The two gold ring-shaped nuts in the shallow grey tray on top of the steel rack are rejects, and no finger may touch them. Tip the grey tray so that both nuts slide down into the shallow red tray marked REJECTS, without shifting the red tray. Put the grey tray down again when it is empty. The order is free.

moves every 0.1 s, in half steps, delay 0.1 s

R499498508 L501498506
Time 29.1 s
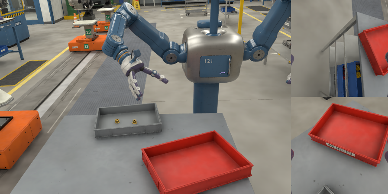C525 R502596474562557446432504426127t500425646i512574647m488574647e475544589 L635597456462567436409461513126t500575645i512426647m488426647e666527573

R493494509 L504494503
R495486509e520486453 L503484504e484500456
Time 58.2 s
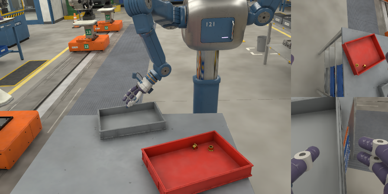C525 R471637536426564480481509598070t500455646i512542647m488542647e492523543 L635550456462567436409461513126t500575645i512426647m488426647e667480574

R511410492
R520412485
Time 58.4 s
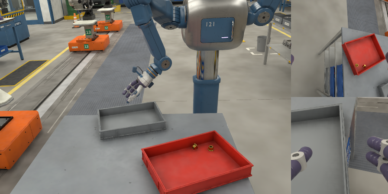C525 R473627535426564479481509598079t500451646i512547646m488547647e492513549 L635550456463567436409461513126t500575645i512426647m488426647e667480574

R526426482
R526446480
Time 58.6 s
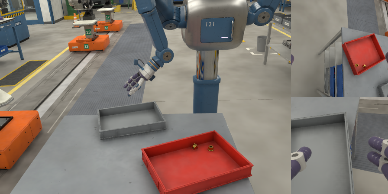C525 R476619532426564479481509598080t500451646i512548646m488548646e502503551 L635550456463567436409461513126t500575645i512426647m488426647e667480574

R520466485
R509484493
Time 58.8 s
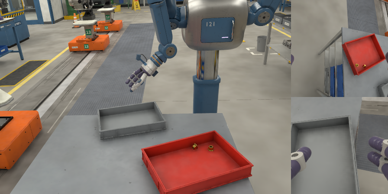C525 R479615530425563480481509598080t500451646i512548646m488548646e512498551 L635550456462567436409461513126t500575645i512426647m488426647e667480574

hold
hold
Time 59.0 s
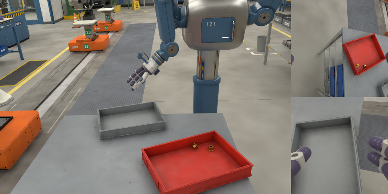C525 R479615529425563480481509598080t500451646i512548646m488548646e514497551 L635550456462567436409461513126t500575645i512426647m488426647e667480574

hold
hold
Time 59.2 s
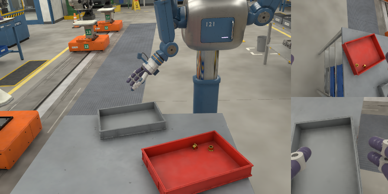C525 R479615530426564480481509598080t500451646i512548646m488548646e514497552 L635550456463567436409461513126t500575645i512426647m488426647e667480574

hold
hold
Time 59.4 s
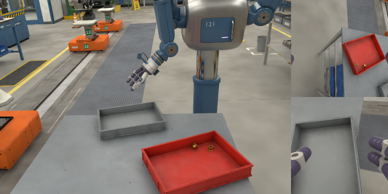C525 R479615529426564480481509598080t500451646i512548646m488548646e514497552 L635550456462567436409461513126t500575645i512426647m488426647e667480574

R495500505
hold
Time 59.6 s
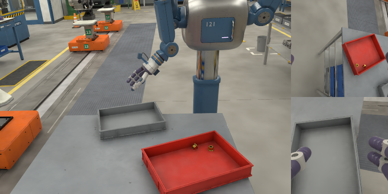C525 R479615529426564480481509598080t500451646i512548646m488548646e513497552 L635550456462567436409461513126t500575645i512426647m488426647e667480574

hold
R499500506
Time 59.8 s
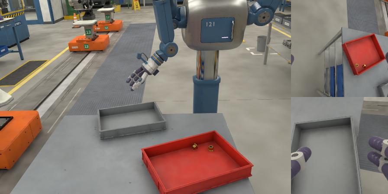C525 R479615529426564480481509598080t500451646i512548646m488548646e513497552 L635550456462567436409461513126t500575645i512426647m488426647e667480574

hold
hold
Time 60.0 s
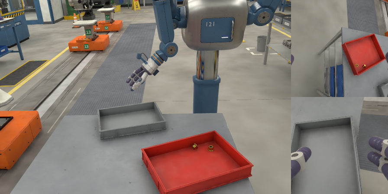C525 R479615530426564480481509598080t500451646i512548646m488548646e513497551 L635550456462567436409461513126t500575645i512426647m488426647e667480574

hold
hold
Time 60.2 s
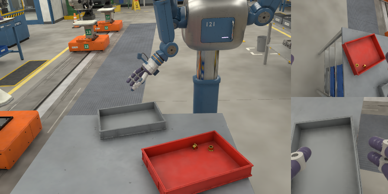C525 R479615530426564480481509598080t500451646i512548646m488548646e513497551 L635550456462567436409461513126t500575645i512426647m488426647e667480574

hold
hold
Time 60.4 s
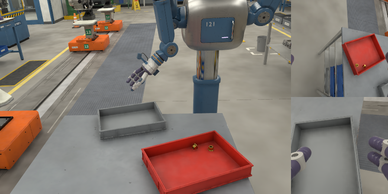C525 R479615530426564480481509598080t500451646i512548646m488548646e513497551 L635550456462567436409461513126t500575645i512426647m488426647e667480574

hold
hold
hold
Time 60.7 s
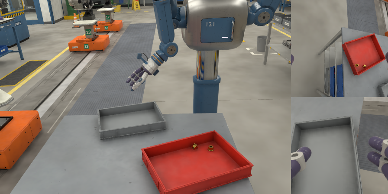C525 R479615530426564480481509598080t500451646i512548646m488548646e513497551 L635550456462567436409461513126t500575645i512426647m488426647e667480574

hold
hold
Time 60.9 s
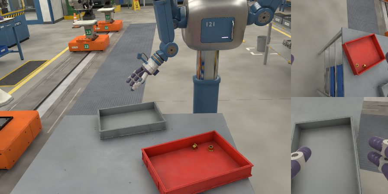C525 R479615530426564480481509598080t500451646i512548646m488548646e513497551 L635550456462567436409461513126t500575645i512426647m488426647e667480574

hold
hold
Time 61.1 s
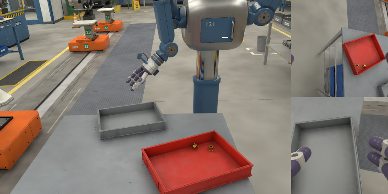C525 R479615530426564480481509598080t500451646i512548646m488548646e513497551 L635550456462567436409461513126t500575645i512426647m488426647e667480574

done
